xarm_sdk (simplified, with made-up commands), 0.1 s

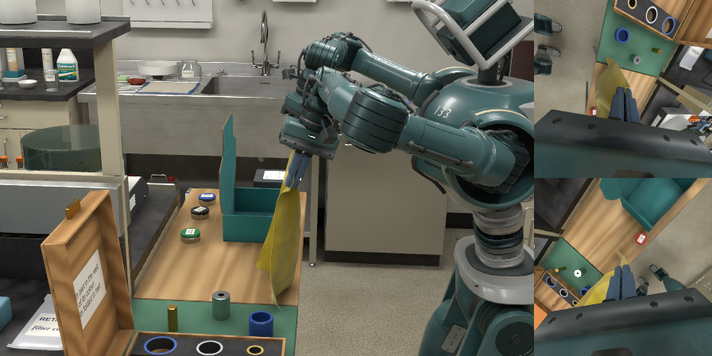R 424 -83 320, 27 -13 -95, -56 -83 -5, 1. L 416 116 297, 32 2 -95, 94 11 33, 2. Base. Camera 351 1433 760, 8 -94 -33, -100 -9 1
right.set_servo_cartesian([424.2, -83.0, 319.8, -177.0, -17.1, -35.0])
right.set_gripper_position(11)
left.set_servo_cartesian([416.3, 116.3, 297.0, 161.0, 0.8, 96.4])
left.set_gripper_position(15)
base.move(0.0, 0.0, 0.0)

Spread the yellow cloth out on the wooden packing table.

right.set_servo_cartesian([387.0, -91.5, 314.7, -179.3, -17.8, -30.0])
right.set_gripper_position(0)
left.set_servo_cartesian([394.6, 119.4, 311.2, 163.7, -3.7, 88.0])
left.set_gripper_position(0)
